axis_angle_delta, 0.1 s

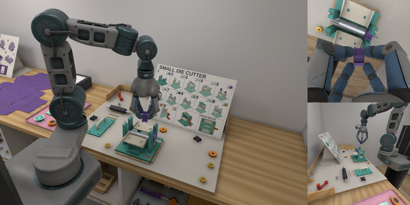R 362 -169 233, 0 -1 -100, -37 -93 1, 31, tips 0 -25 157, 26 0 157, 0 26 157, -25 0 157. Base. Camera -269 -471 711, 78 33 -52, 42 -91 5

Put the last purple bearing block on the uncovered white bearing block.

position: 1.5 5.8 -0.8; rotation: 0.00 0.00 -1.00 11.5; gripper: 1.7; thumb: 0.0 0.5 -0.2; index: -0.9 0.0 -0.3; middle: 0.0 -0.9 -0.4; ring: 0.9 0.0 -0.4
base: 0.0 0.0 0.0
